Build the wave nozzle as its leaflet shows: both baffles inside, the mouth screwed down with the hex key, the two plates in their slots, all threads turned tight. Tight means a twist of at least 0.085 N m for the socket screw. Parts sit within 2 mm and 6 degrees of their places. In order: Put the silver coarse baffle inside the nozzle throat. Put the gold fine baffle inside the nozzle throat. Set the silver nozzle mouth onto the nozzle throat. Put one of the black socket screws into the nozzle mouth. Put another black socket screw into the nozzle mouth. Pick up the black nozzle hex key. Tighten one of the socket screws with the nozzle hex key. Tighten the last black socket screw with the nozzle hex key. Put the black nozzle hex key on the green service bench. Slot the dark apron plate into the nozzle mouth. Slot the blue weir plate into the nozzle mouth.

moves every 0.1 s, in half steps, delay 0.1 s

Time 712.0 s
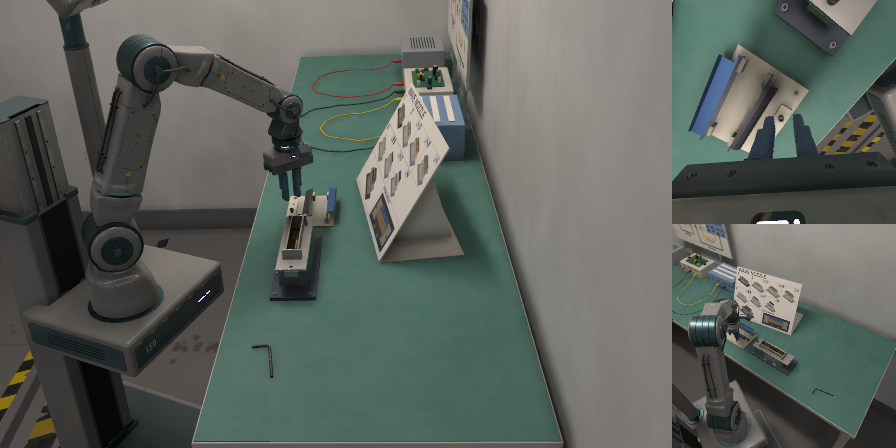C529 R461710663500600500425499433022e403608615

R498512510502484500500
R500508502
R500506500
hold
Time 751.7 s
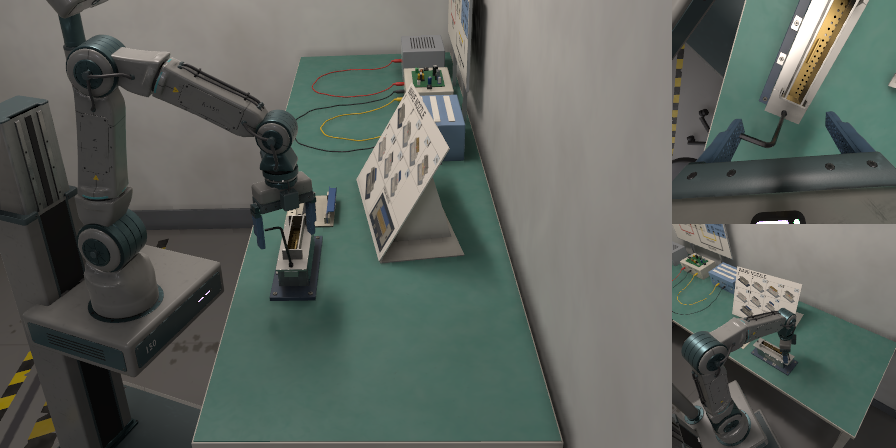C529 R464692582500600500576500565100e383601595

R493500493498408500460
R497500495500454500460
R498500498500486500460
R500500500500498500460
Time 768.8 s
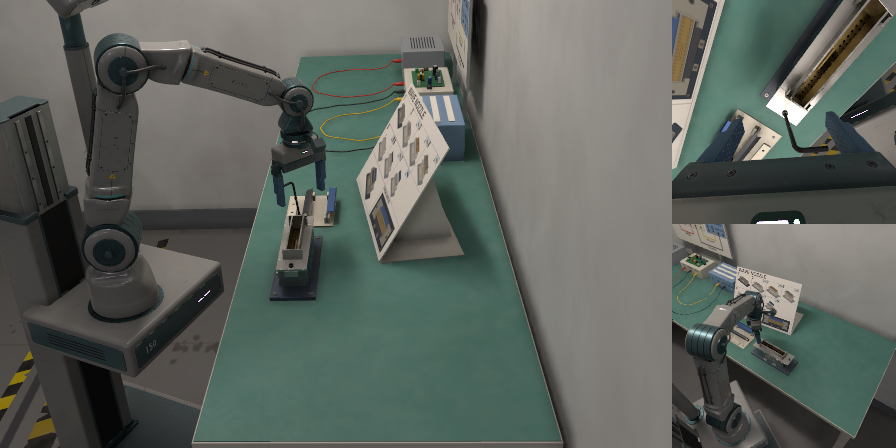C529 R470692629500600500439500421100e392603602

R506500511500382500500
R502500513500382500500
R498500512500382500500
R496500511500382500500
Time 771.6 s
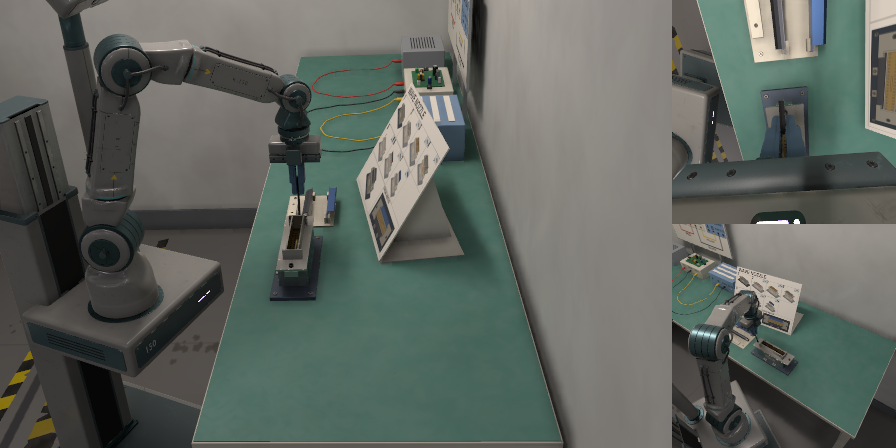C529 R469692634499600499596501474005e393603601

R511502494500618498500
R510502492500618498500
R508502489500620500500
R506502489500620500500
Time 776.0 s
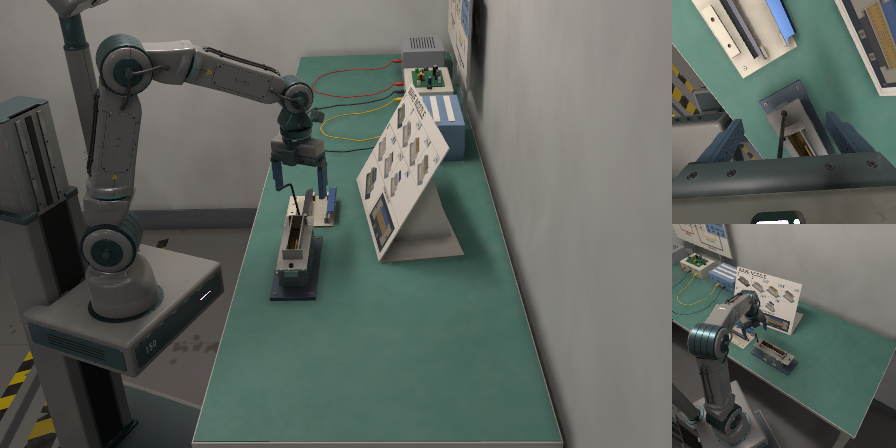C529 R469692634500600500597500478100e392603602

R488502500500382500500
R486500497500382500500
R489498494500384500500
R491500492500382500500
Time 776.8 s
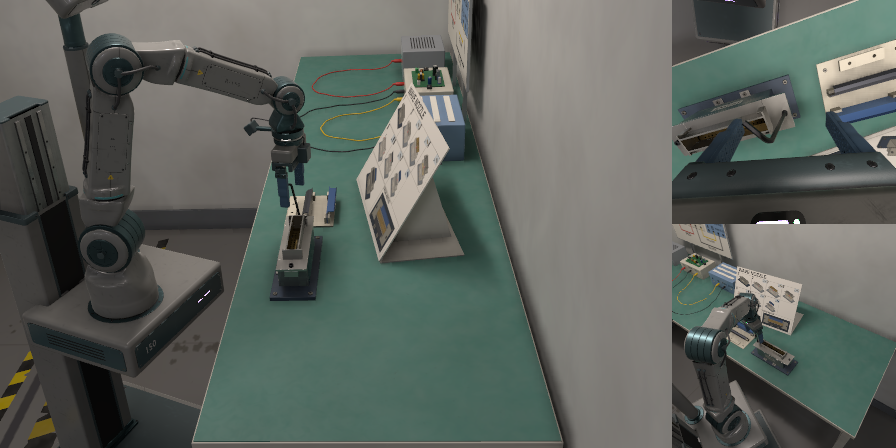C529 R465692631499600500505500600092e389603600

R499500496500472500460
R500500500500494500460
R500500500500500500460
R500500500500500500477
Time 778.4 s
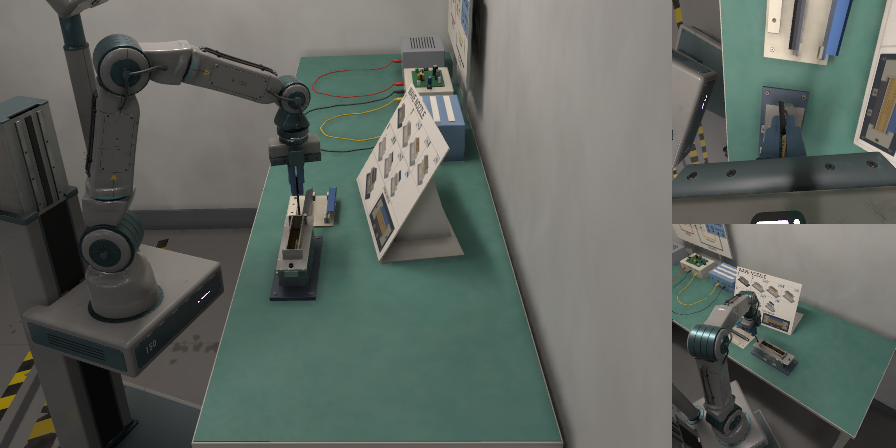C529 R468693634499600500600501496005e393603602

R513500496500618500500
R511500494498620500500
R510500492498620498500
R506500489498618498500
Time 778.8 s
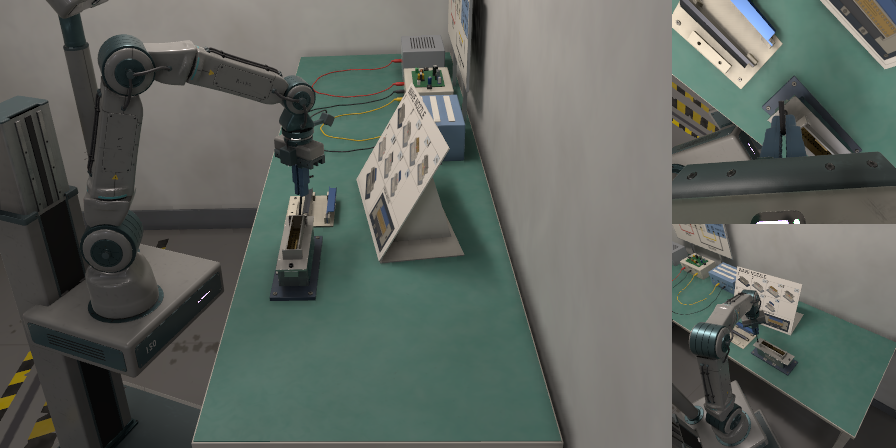C529 R470693633499600500559500419005e394604602

R504500489500618500500
R502500488500618500500
R500500488498618500500
R498500487498618500500
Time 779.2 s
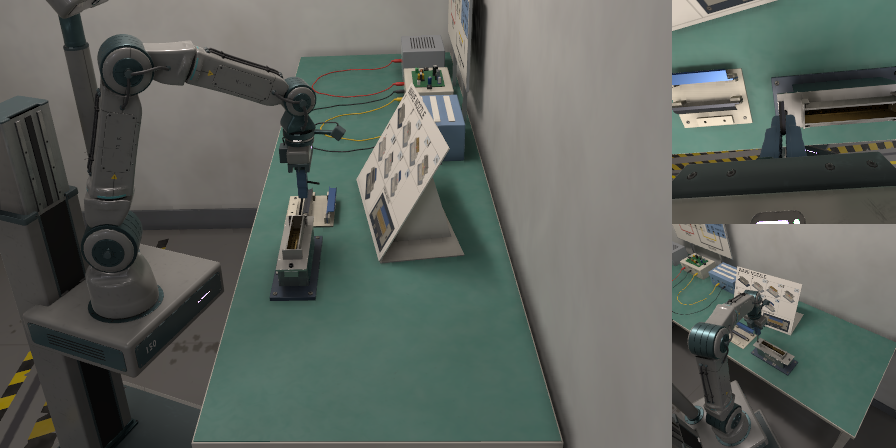C529 R471693630499600500475500403005e393604603

R494500489500618500500
R492500490500620500500
R491500492498620500500
R489500496498618500500
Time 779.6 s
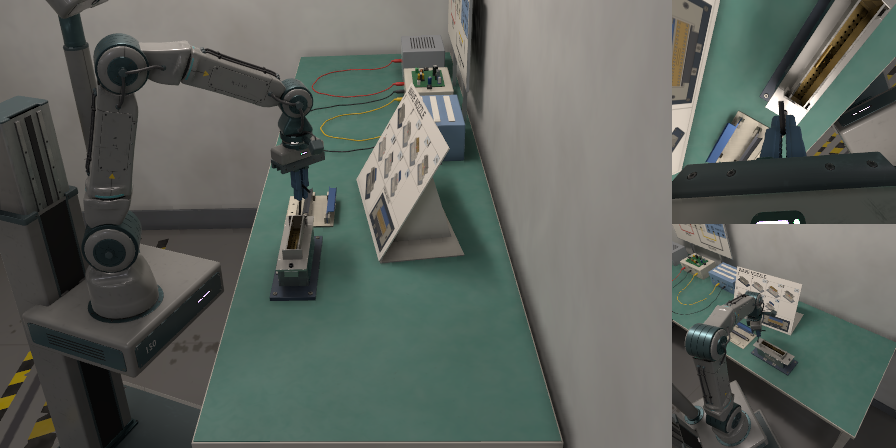C529 R469693628499600500409499459005e391603603

R488500498500618500500
R488500500500618500500
R489500504500618500500
R489500506500618500500
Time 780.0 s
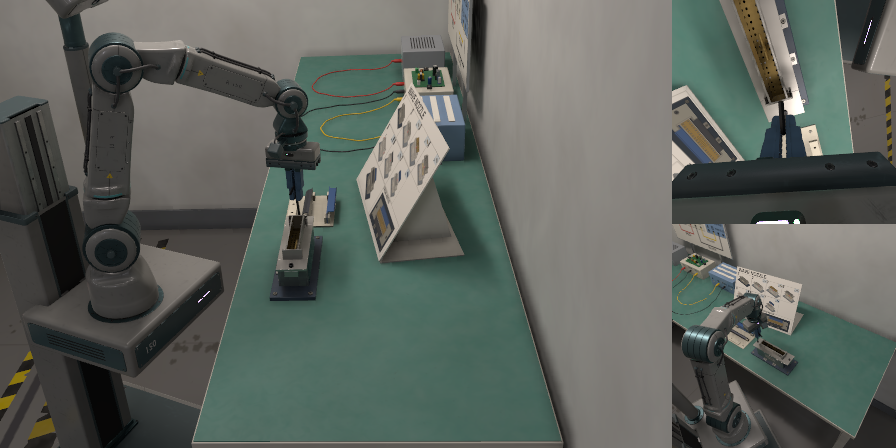C529 R466693628500600499411500545005e388603603

R491500506500612500500
R495500505500570500500
R500500502500524500500
hold
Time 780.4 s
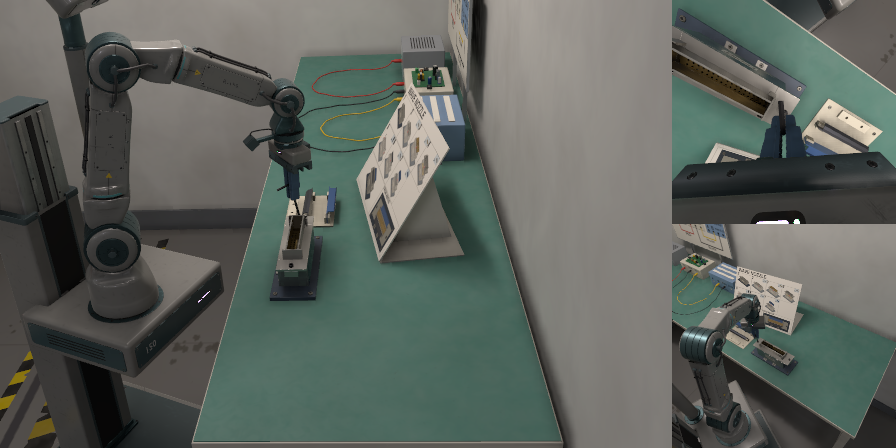C529 R465693629500600499446500584005e388602603

hold
R500500500500500500526
hold
hold
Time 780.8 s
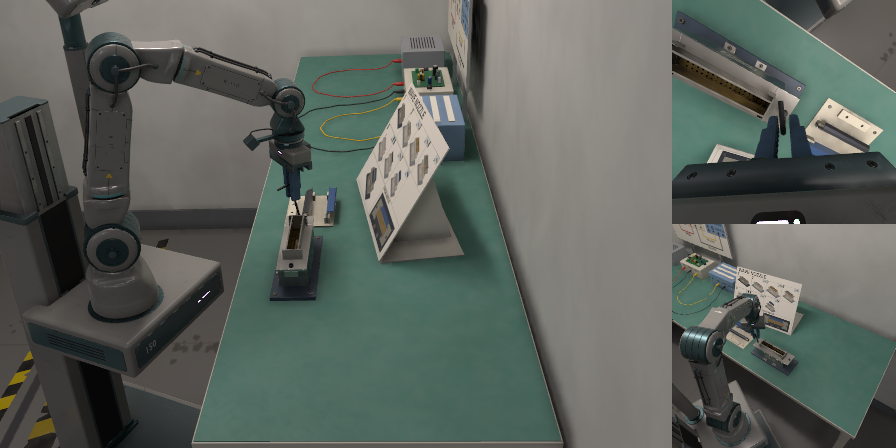C529 R465693629499600499446500584031e388603603

hold
R502500498500474500540
R505500493500426500540
R508500491500394500540
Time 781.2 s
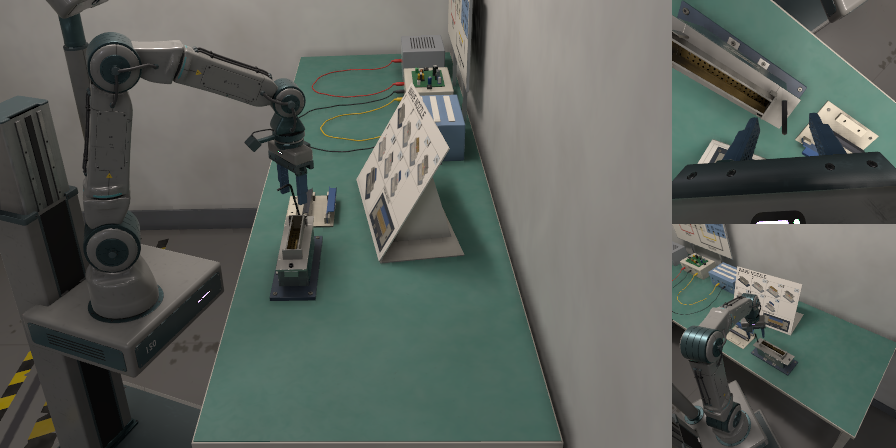C529 R466693629499600499427500568071e388603603

R511500494502384500500
R513500496502382500500
R512500500500382500500
R512500502500382498500
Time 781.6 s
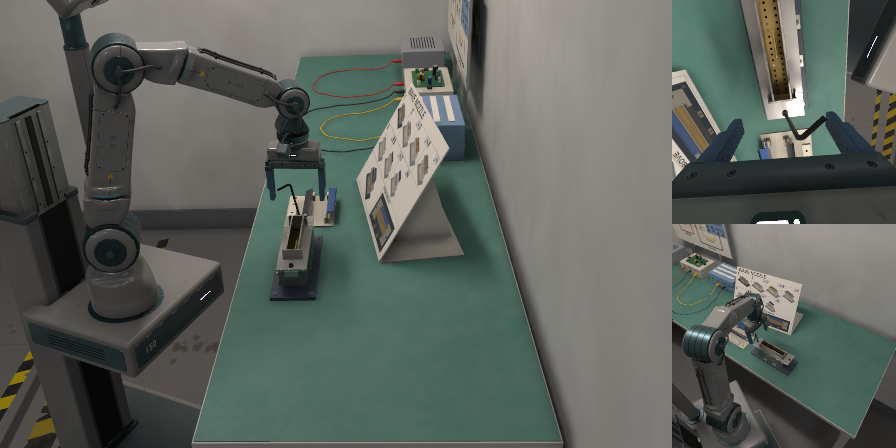C529 R468693628499600500401499487100e390603603

R511500504500382500500
R511500506500382500500
R508500510500382500500
R504500509500382500500
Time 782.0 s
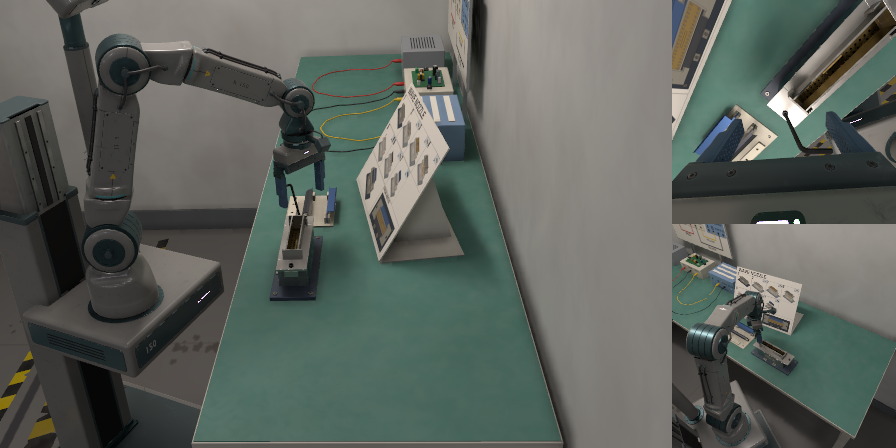C529 R471693629499600499448499415100e393604603

R502500511502382500500
R502500513502382500500
R500500512500382500500
R496500511500382500500
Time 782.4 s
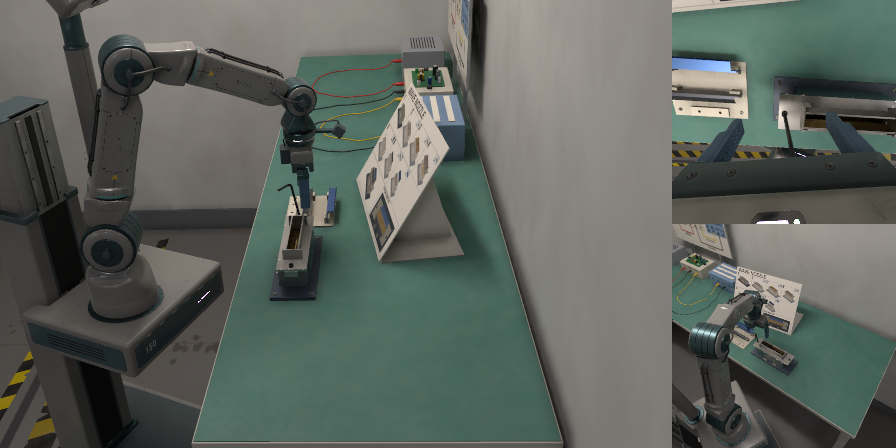C529 R471693632499600500533500406100e394604602

R492500511500382498500
R490500508500382498500
R489498506500382500500
R487500504500382500500
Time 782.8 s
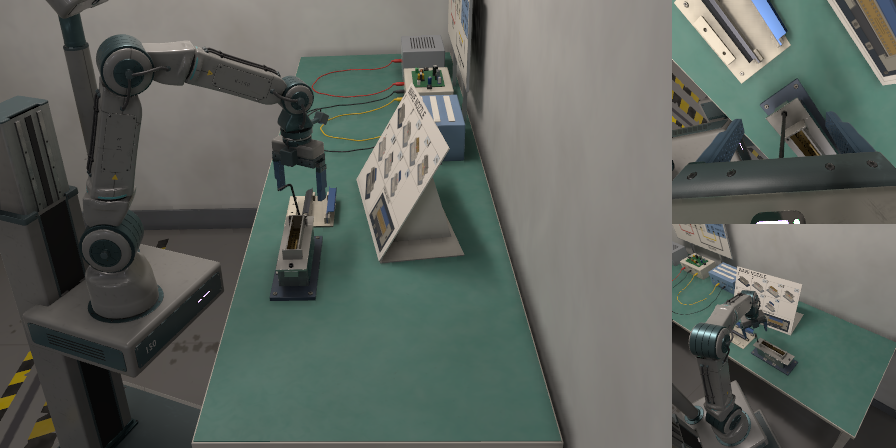C529 R469693634499600500594500467100e393604601

R487500502500382500500
R486500497500382500500
R489500496500382500500
R489500492502382500500
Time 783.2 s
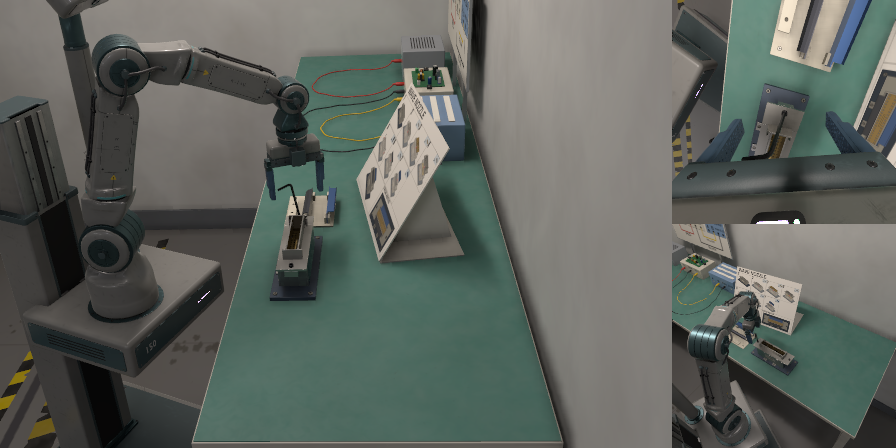C529 R466693633499600499585501552100e391603601

R492500490502382500500
R494498489500382500500
R496498489500382498500
R498500491500408500460
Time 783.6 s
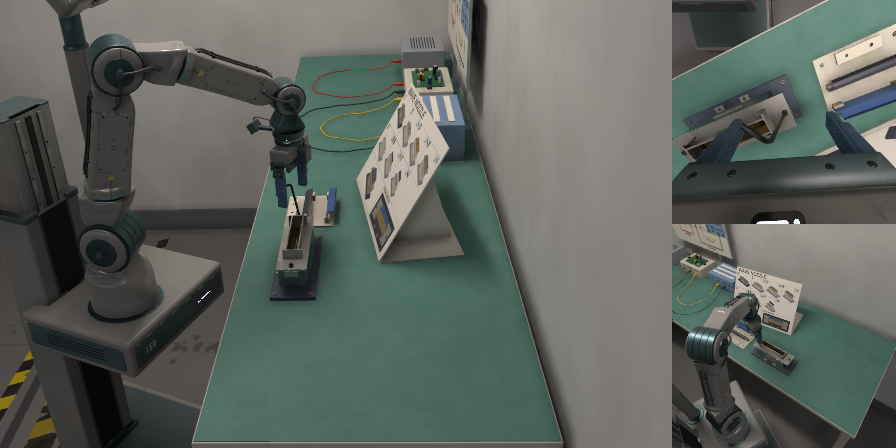C529 R465693631499600500513500599100e389603600

R499500494500454500460
R500500498500486500460
R500500500500498500460
R500500500500500500460
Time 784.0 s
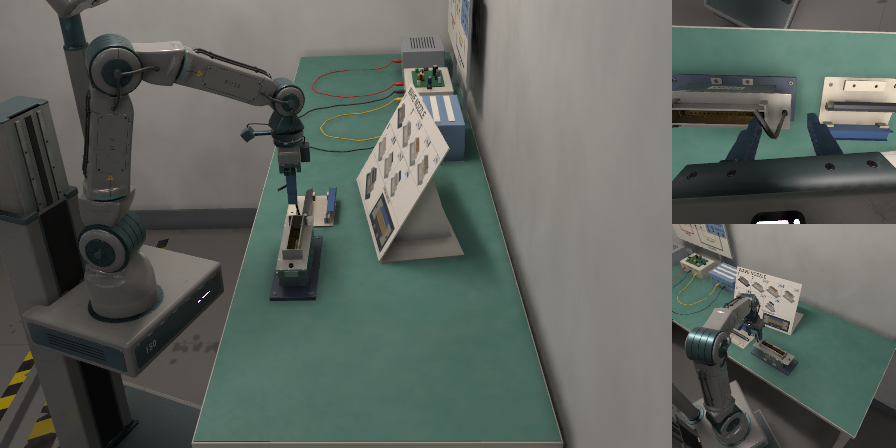C529 R465693631499600499492500600026e389603600

R500500500500500500474
hold
hold
hold
R499500504500548500500
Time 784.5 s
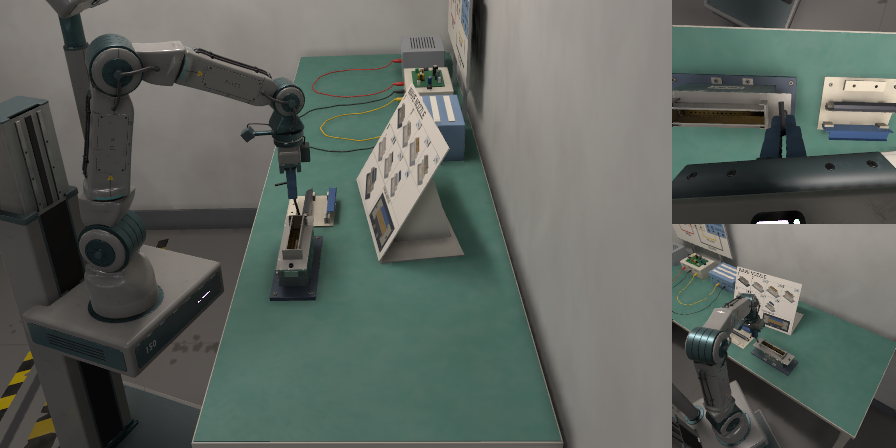C529 R465693631499600499492501600005e389603600

R500502508500594500500
R504502511500610500500
R506502511500610500500
R508502510500612500500
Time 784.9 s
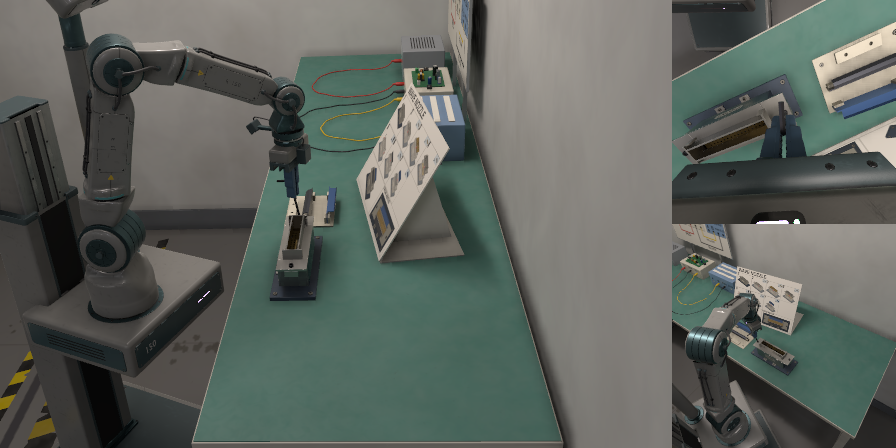C529 R465693632500600499554501584005e390603600

R511502508500612500500
R511502504502612500500
R512502502502612500500
R512502500500612500500
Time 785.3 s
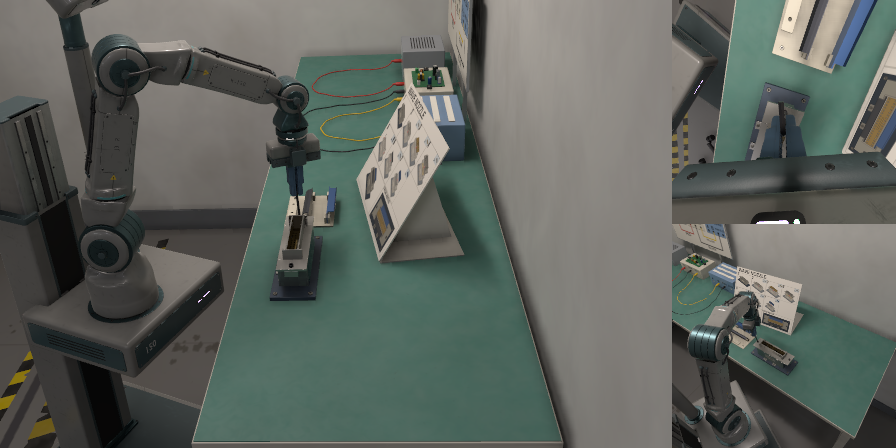C529 R467693634499600500599501515005e392603601

R513502498500608500500
R509502498500588500500
R507502497500566500500
R505502497500556500500
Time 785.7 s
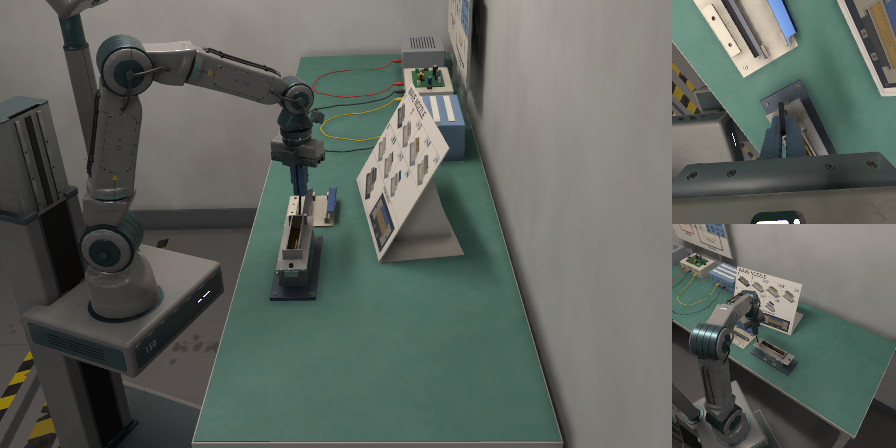C529 R469693633499600500584501446005e394604601

R505502497500554498500
R505502497500554498500
R505502495500554500500
R503502494500554500500
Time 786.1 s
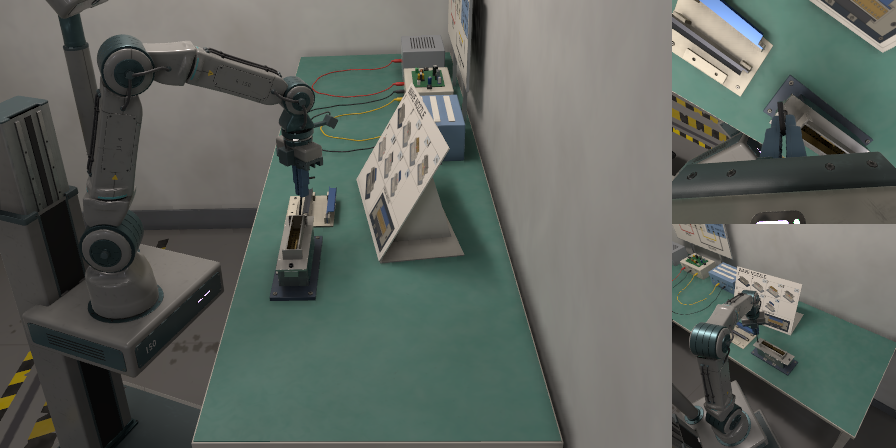C529 R470693633499600500556500417005e394604602

R503502494500552500500
R501500496500540500500
R500500502500486500500
hold
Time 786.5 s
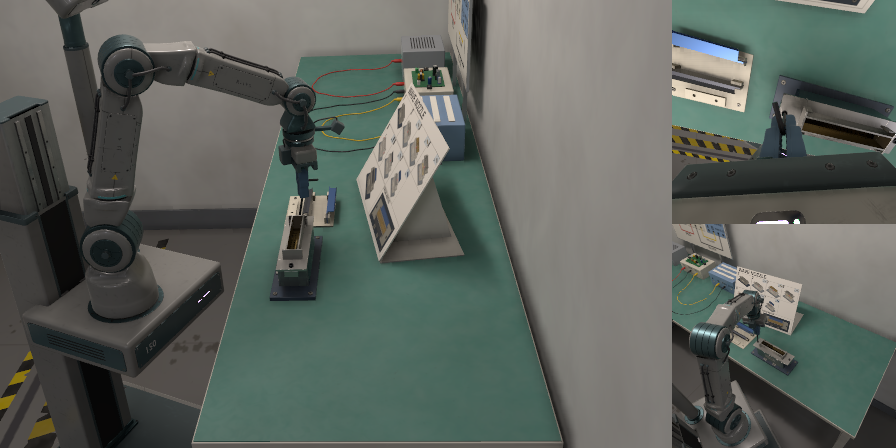C529 R471693632500600500530500404005e394604602

hold
hold
hold
R500500500500500500526
hold
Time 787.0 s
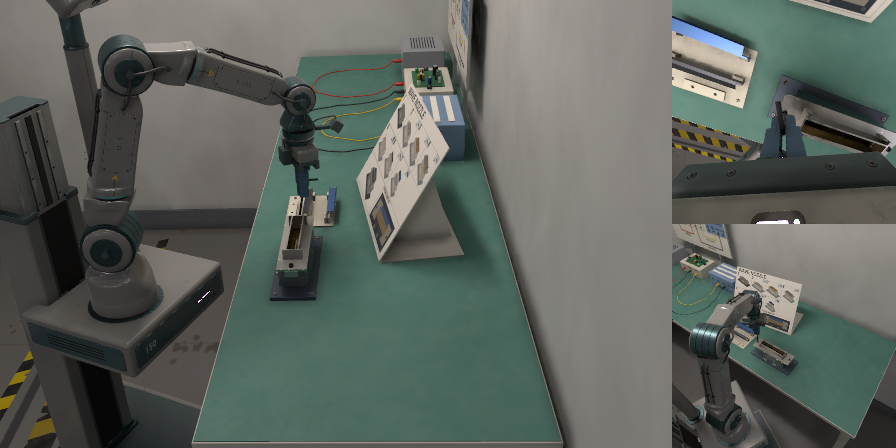C529 R471693632499600500540500408005e394604602

hold
hold
R500500500500506498513
R500502500503522494500
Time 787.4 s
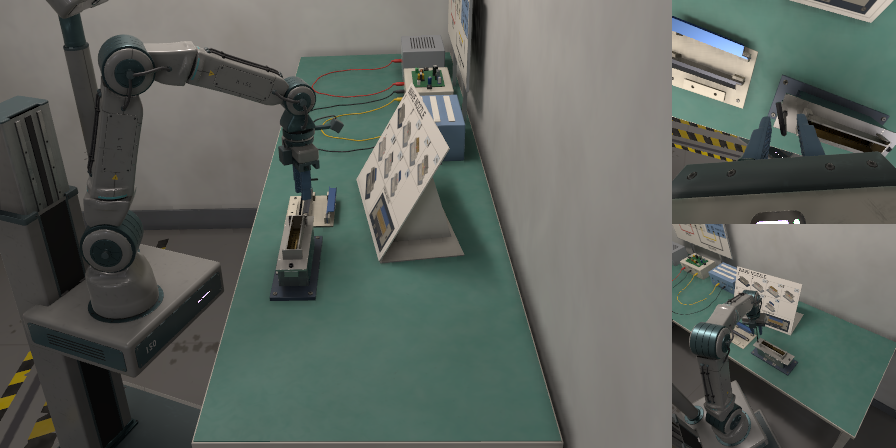C529 R471693632500600500539500408043e394604602

R500504502504544489500
R498506502504568480500
R498506502501582476500
R498506500497590475500
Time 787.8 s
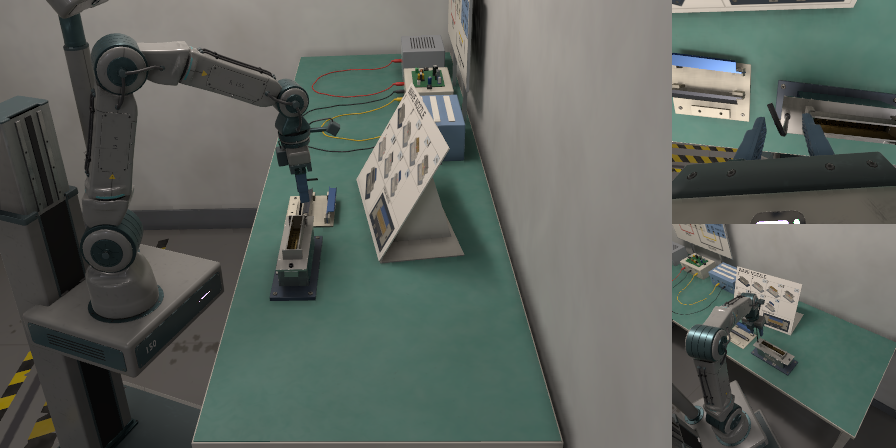C529 R470694632511599500501500400044e387602602

R498508498492592476500
R494508497490590478500
R493506495486588479500
R491506494483588482500
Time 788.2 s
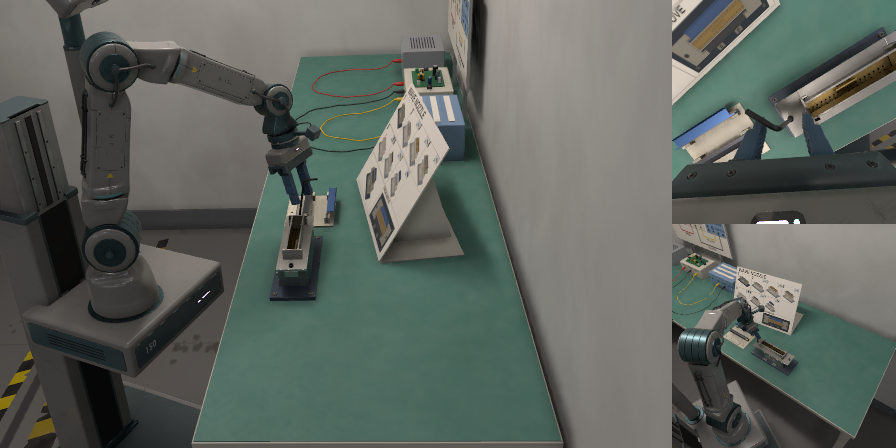C529 R470695632523596481439499421044e387603604

R491506494483582484500
R493504497484562489500
R494502497489540494460
R496502497494520499460
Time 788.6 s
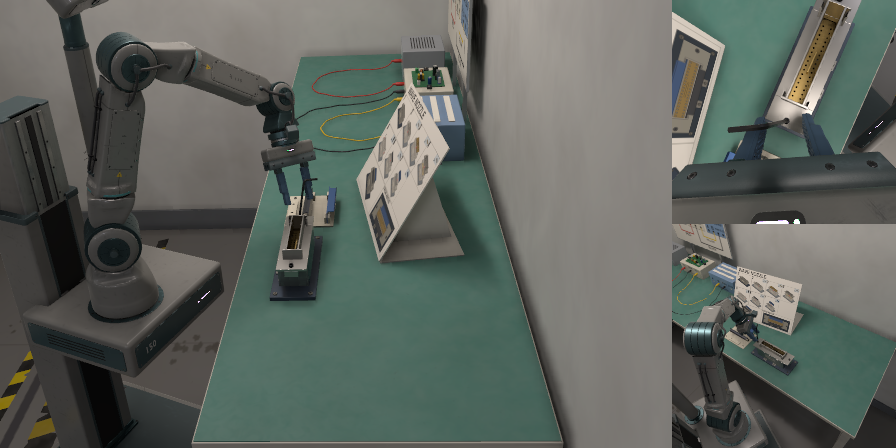C529 R468696631517590459407500463041e395605609

R498500498498506500474
hold
hold
hold
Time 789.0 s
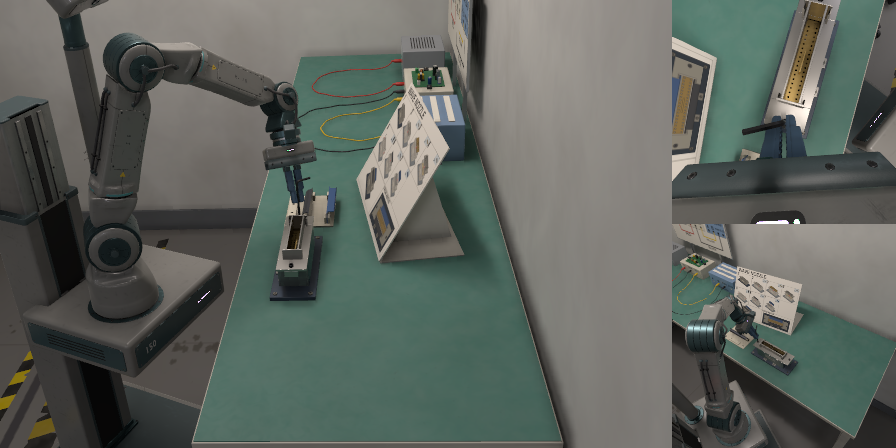C529 R468696631515589457405500468005e396605609

R500478500
R499456496502496500500
R499450473504480501500
R500460447506460503500
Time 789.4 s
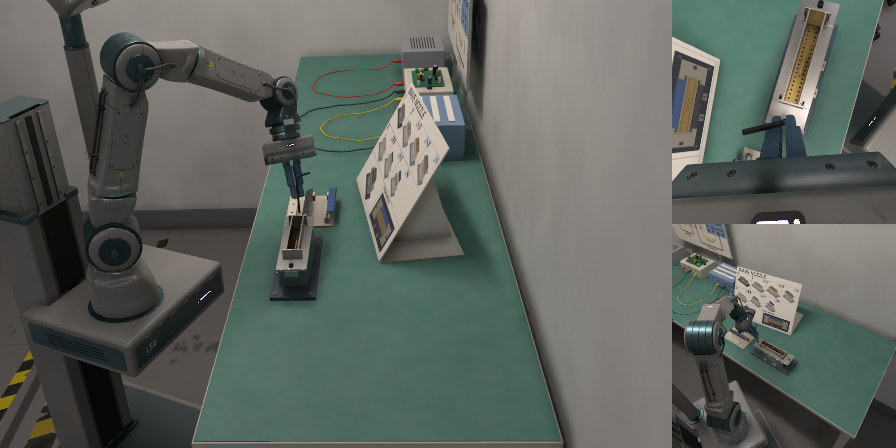C529 R468691630516589458406500465005e390603607

R499476429507446503500
R499492422507440505500
R497498422507436505500
R497500422507436507500
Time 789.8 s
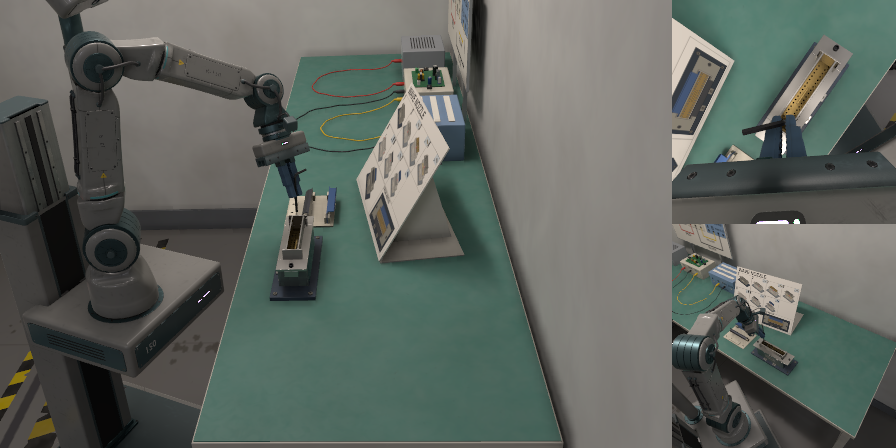C529 R468687614527592472428500430005e373601600

R497498420505436507500
R497500420504436509500
R493500419502436509500
R493500419500436508500
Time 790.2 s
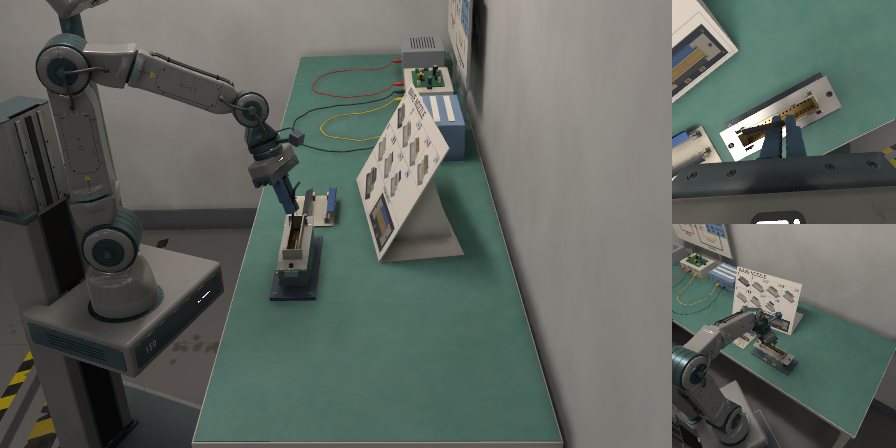C529 R467687597530595491468501405005e366601597

R493498419498436510500
R493498419498436510500
R491506419498436510500
R491516419496436509500
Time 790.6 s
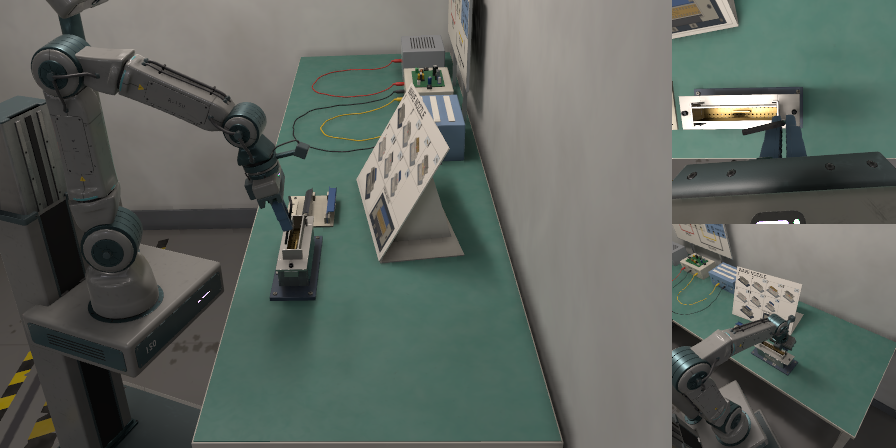C529 R465686580525597504515501401005e370601595

R491528421494438509500
R491534421494438509500
R491536419492438509500
R493536419493440507500
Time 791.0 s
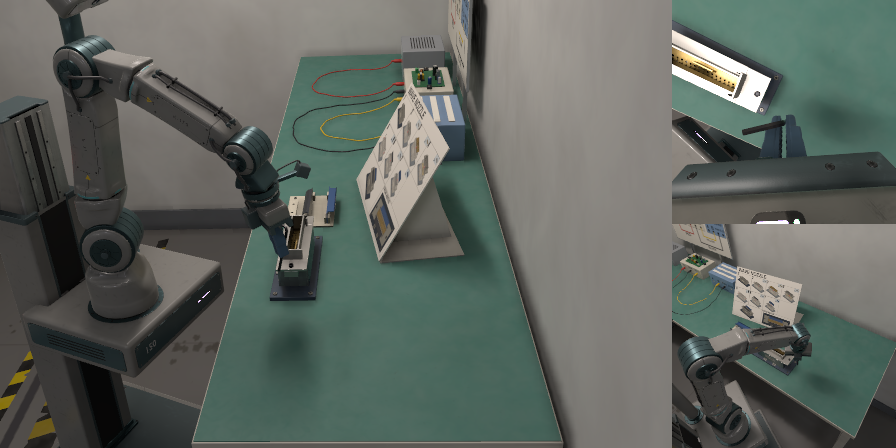C529 R463693562514598511558501419005e384602593

R491536419491440506500
R491536419491440506500
R491536417489440504500
R491536417489438504500
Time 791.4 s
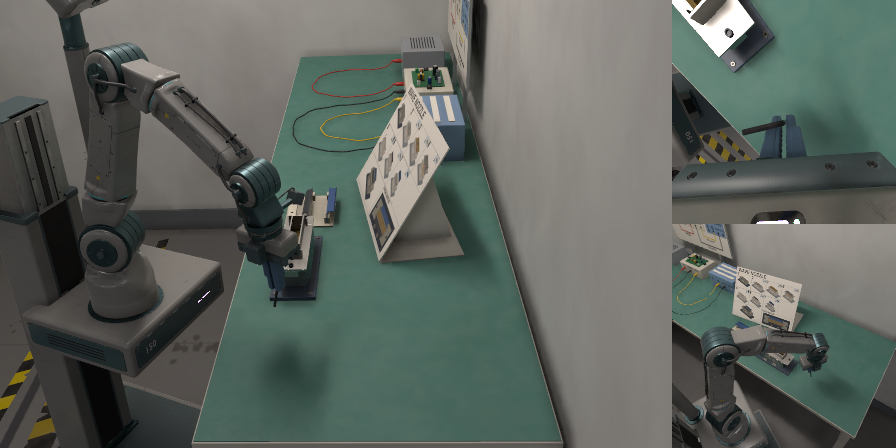C529 R461700545505599509588500452005e398605589

R493534417489438502500e552520473
R495534420489440502500
R494534424490444500500
R495532432492452498500
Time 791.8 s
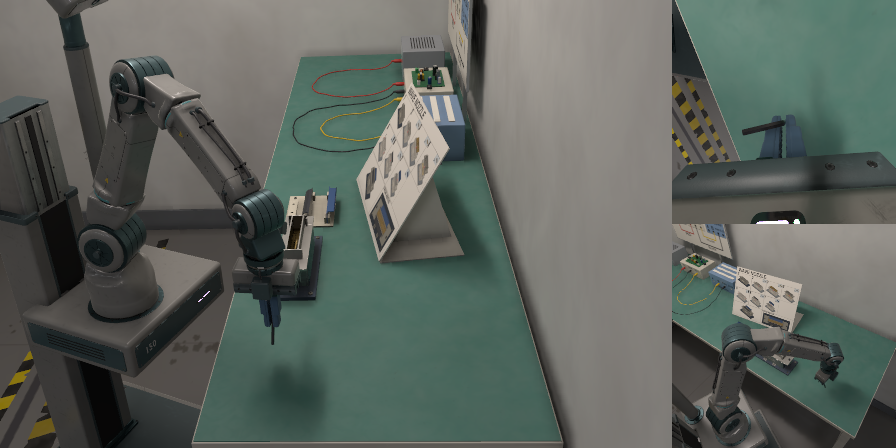C529 R460708527500600503600500496005e408610582

R498532459494470499500
R499530484
R498520498
hold
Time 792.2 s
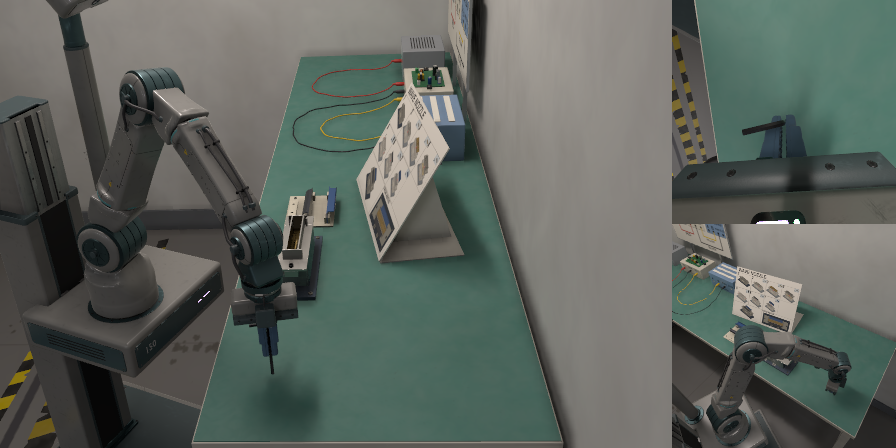C529 R459715519500600500599500514005e411612578

R500500500500500500500
hold
R500500502500500500508
R498506510
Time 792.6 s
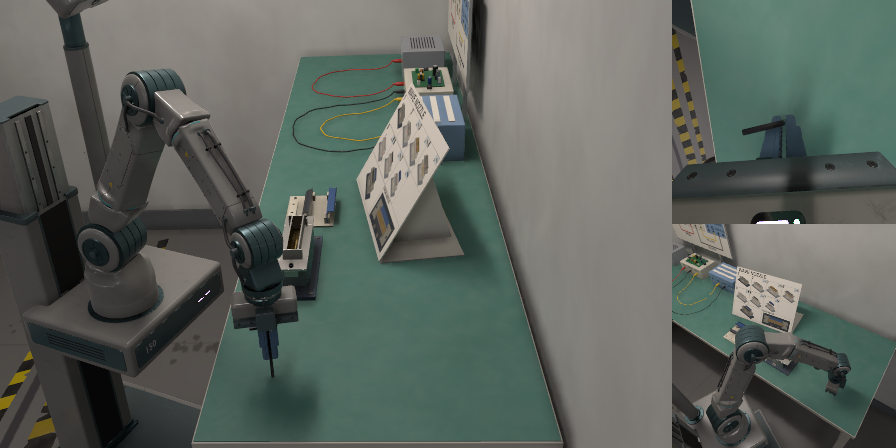C529 R459715519500600500599500514005e411612578

R497512518
R498516520
R498520520
R497524516
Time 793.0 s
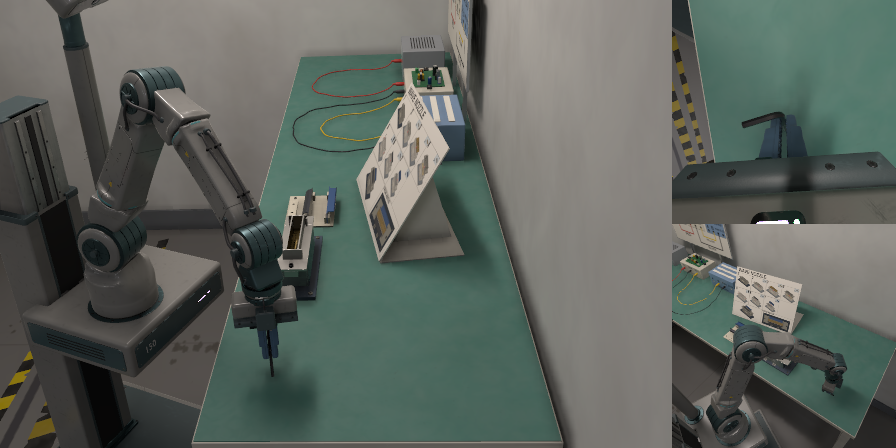C529 R459718524500600500599500514006e411611580

R498526512
R498526510
R499522506
R499514504
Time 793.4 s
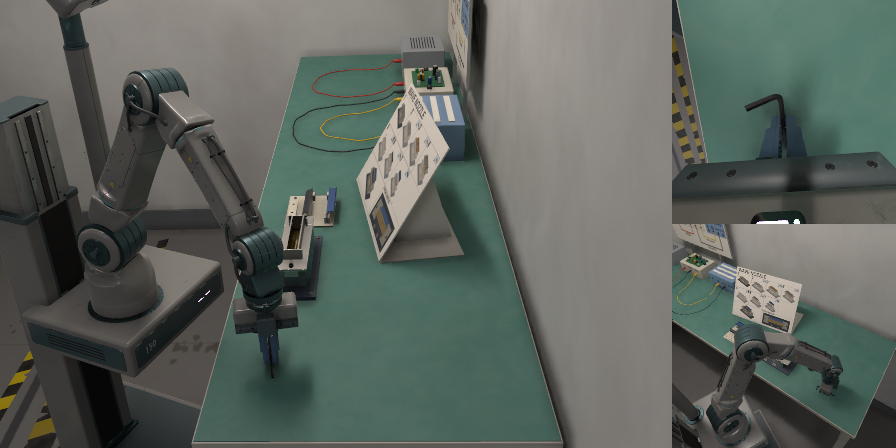C529 R458724526500600500599500514005e412612579

hold
hold
R500500500500500500511
hold
